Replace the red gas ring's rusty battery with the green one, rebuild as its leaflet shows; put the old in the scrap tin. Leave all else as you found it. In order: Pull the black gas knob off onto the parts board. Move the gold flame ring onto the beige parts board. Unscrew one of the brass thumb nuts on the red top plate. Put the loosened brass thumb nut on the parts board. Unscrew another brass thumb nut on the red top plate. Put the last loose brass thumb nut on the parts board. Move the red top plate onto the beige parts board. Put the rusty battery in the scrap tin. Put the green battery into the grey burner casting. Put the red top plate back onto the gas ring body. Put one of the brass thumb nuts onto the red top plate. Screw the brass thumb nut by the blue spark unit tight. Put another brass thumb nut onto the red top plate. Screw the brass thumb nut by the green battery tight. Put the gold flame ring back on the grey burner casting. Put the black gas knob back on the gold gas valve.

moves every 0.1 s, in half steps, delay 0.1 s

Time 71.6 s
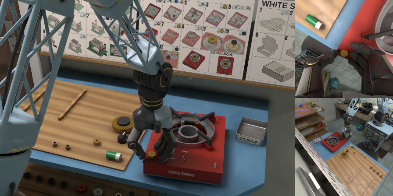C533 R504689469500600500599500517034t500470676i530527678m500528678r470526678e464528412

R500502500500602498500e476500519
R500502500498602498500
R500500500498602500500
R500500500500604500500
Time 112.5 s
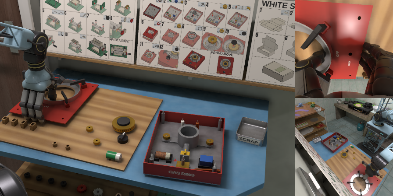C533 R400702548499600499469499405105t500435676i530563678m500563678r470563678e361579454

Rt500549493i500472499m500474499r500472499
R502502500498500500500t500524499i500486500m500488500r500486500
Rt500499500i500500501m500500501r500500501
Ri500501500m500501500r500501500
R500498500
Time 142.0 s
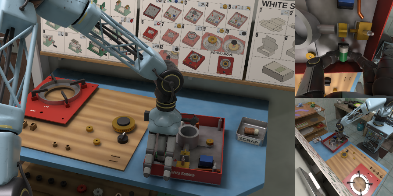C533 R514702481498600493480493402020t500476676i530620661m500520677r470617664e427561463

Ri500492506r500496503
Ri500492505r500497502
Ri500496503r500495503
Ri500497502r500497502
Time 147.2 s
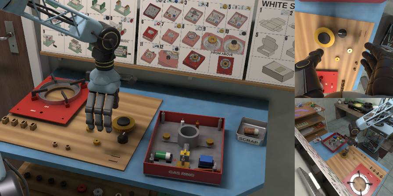C533 R463682510499600495475495403121t500424677i530569678m500568678r470569678e388554449

R377502572502502500500t500508500i500495500m500496500r500496500
R379500572502502500500t500502500i500499500m500500499r500499500
R379500572502504502500t500504500i500498500m500499500r500498500
R379500574502504502500t500499500i500502500m500502500r500502500e449536499
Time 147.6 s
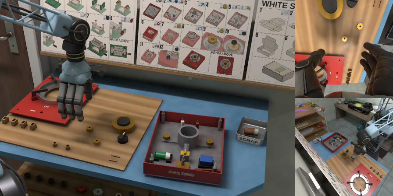C533 R438682525500600496473496404113t500430676i530566678m500566678r470567678e375560447

R379500574502504500500e450540501
R381502569502502500500e454540502
R394502563504502501500e464534505
R416506552504502501500
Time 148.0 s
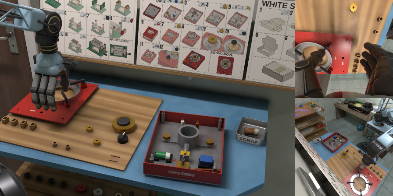C533 R410682541500600496470496405115t500429676i530568678m500568678r470568678e363570448

R446518534502502502500
R474526516
R493518505
hold
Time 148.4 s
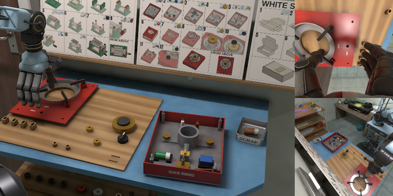C533 R400685547500600497469497405115t500429676i530568678m500568678r470569678e361574449

hold
hold
hold
R500518500
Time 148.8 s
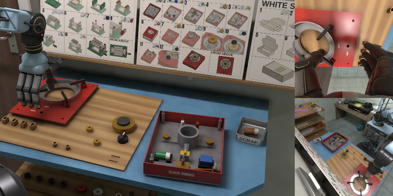C533 R400686547499600498469497405115t500429676i530568678m500568678r470569678e361574449

R500538500
R500560500
R500568500
R502562498
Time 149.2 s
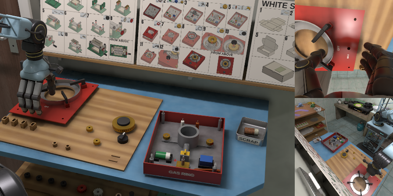C533 R400696548499600497469497405115t500429676i530568678m500568678r470569678e360579453

R500548500t500503500i500498500m500499500r500498500
R500522500t500506500i500495500m500495500r500495500
R500506500t500509500i500492500m500492500r500492500
R500500498t500501500i500490500m500489500r500490500
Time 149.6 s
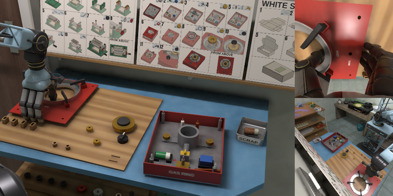C533 R400702548499600497469497405110t500432676i530565678m500566678r470566678e360581454

Rt500499500i500499500m500501500r500499500
Rt500511501i500495501m500496501r500496501
Rt500531500i500488501m500488501r500488501
Rt500548495i500477500m500477500r500478500
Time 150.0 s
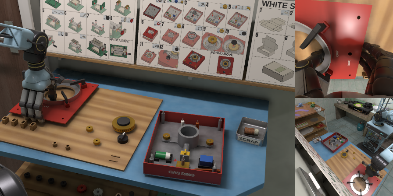C533 R400702548499600498469498405108t500432676i530563678m500564678r470564678e360581454

Rt500550492i500474499m500475499r500475499
Rt500552490i500472498m500472498r500472498
Ri500471498
Rt500551491
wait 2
R500480500502500500500e492494489
R500458500506500497500
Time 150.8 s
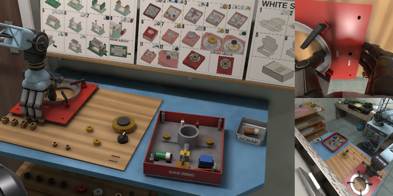C533 R400702548499600498469498405105t500435676i530563678m500563678r470563678e360581454

R502424500
R510402497
R541396478
R575412457504498499500
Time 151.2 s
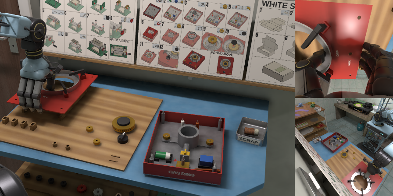C533 R402686546500600499469499405105t500435676i530563678m500563678r470563678e361572448

R606444437504498499500e532436471
R621476428504496499500
R625494424
R629496425504498497500
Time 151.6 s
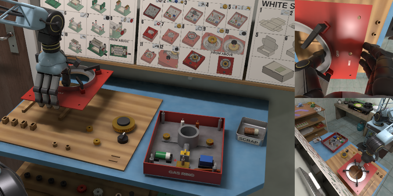C533 R422679534499600499471499404105t500435676i530563678m500563678r470563678e367563445

R631494423504498497500e550462495
R627494424504496497500
R627496426
R627494426504498497500
